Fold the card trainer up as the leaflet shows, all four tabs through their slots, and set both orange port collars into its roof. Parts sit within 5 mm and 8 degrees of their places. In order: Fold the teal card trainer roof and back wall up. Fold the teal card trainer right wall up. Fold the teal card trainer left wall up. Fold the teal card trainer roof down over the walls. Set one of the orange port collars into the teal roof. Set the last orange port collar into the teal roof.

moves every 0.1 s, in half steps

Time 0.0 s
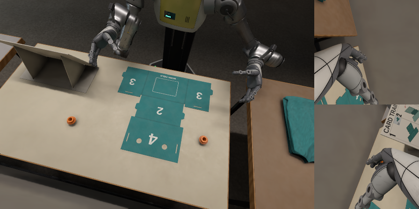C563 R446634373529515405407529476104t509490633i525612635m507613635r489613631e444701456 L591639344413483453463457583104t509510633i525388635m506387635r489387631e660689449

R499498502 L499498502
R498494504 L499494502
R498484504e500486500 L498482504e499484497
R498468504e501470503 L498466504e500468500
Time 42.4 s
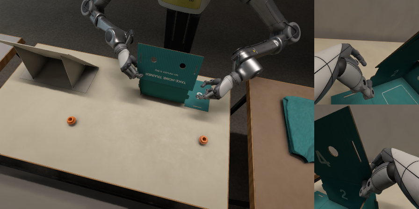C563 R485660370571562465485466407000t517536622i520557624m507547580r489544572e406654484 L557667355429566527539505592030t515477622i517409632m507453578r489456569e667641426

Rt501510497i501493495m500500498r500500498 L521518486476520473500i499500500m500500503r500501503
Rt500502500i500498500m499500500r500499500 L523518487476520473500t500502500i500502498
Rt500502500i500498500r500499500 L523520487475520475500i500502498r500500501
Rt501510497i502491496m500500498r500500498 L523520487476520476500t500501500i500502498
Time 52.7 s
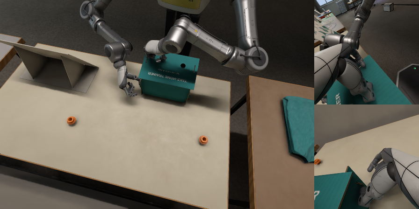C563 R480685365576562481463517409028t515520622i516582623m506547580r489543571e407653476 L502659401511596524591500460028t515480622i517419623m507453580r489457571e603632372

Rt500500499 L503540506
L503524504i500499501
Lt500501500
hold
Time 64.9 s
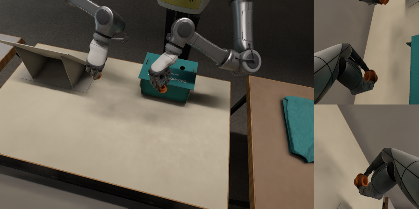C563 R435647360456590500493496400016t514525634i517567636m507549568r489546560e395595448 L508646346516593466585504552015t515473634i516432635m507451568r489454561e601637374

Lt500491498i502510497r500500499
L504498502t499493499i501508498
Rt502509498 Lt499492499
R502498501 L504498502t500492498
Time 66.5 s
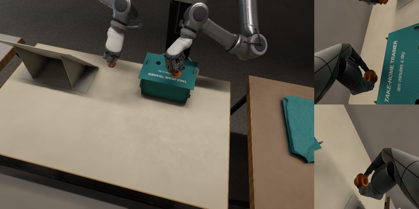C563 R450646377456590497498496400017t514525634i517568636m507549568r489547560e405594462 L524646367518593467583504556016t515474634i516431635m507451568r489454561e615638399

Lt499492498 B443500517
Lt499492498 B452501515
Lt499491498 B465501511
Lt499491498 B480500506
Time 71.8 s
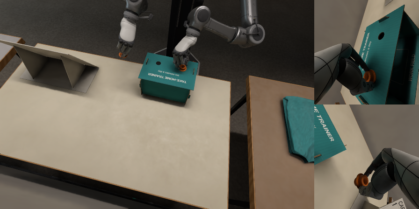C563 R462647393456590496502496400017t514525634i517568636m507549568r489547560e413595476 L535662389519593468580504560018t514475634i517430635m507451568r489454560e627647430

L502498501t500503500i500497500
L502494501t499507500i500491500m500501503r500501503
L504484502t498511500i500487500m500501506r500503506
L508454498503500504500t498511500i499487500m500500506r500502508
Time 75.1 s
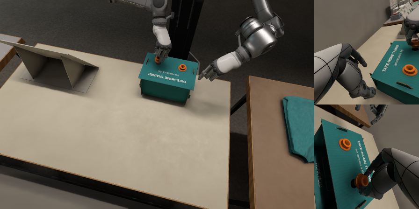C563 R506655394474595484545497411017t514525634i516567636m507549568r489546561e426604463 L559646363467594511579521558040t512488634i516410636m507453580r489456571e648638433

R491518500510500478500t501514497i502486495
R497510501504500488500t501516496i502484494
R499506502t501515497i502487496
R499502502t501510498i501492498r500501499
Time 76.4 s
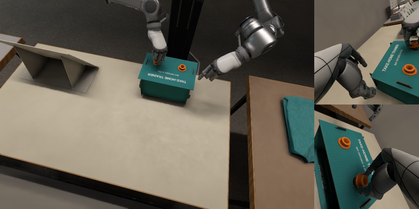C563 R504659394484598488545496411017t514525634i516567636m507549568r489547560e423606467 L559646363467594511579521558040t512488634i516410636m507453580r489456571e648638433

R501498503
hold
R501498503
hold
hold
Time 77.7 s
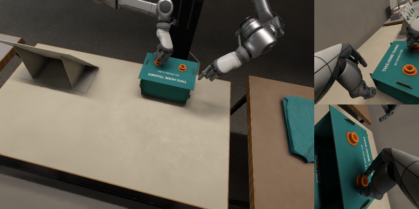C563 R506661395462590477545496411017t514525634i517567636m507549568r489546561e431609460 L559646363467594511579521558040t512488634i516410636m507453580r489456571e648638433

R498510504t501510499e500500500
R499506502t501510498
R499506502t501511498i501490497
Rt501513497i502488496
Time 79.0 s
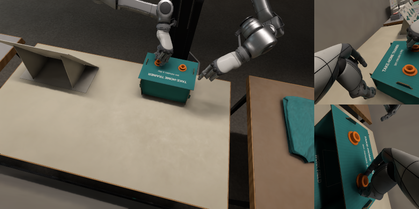C563 R506662395462590477545497411019t514523634i517569636m507549568r489547560e431609460 L559646363467594511579521558040t512488634i516410636m507453580r489456571e648638433

R499490502t499491500i500513500m500500502r500498505
R498470504t498489499i499516499m500498507r500497507
R499440506t499491500i500514500m500500506r500497507
R500418516t499493500i500509500m500500507r500499506
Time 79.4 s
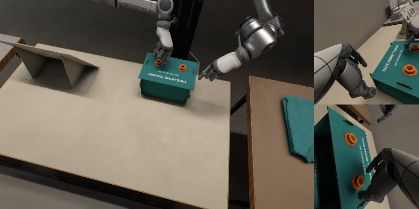C563 R506656395462590477545496411038t512512634i516585635m507547574r489544567e430606460 L559646363467594511579521558040t512488634i516410636m507453580r489456571e648638433

R499414527t499497500m500500506e489446499
R497418539t500501500r500500503e487442502
R495424547
R496434546t500502500m500500501
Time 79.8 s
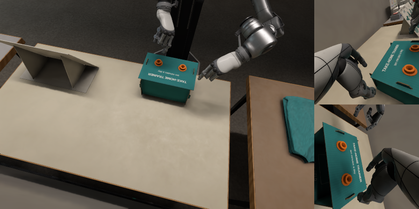C563 R506640402462590477545496411042t512510634i516590635m507547579r489544571e427595460 L559646363467594511579521558040t512488634i516410636m507453580r489456571e648638433

R497446539t500502500
R498466526t500501500
R498484512
R500496504
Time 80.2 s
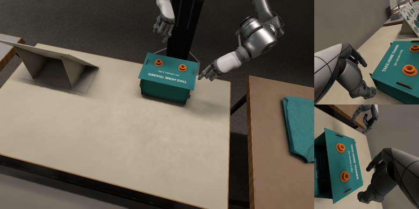C563 R505632407462590477545496411040t512512634i516590635m507547580r489544571e426590461 L559646363467594511579521558040t512488634i516410636m507453580r489456571e648638433

hold
hold
hold
hold
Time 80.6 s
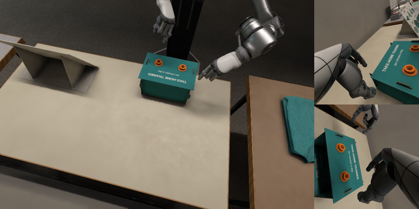C563 R505632407462590477545496411040t512512634i516590635m507547580r489544571e426590461 L559646363467594511579521558040t512488634i516410636m507453580r489456571e648638432

hold
hold
hold
hold
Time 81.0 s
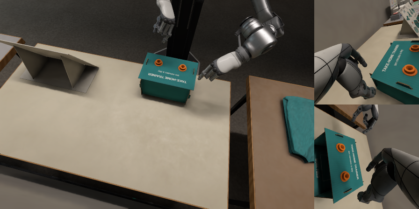C563 R505632407462590477545496411040t512512634i516590635m507547580r489544571e426590461 L559646363467594511579521558040t512488634i516410636m507453580r489456571e648638433

done
